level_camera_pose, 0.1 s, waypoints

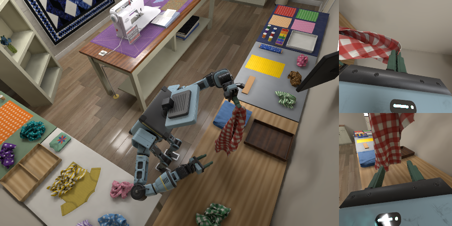R 168 1291 482, 86 18 47, 50 -23 -83, 61. L 321 889 631, 24 10 -97, -9 -99 -13, 2. Base. Camera 1576, -6 82 56, 100 8 0
R542823371586518547550477417061 L580722408524510403491401487002 B500500500

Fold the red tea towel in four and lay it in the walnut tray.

R542835370584517552554492416061 L579719405525510404492401488002
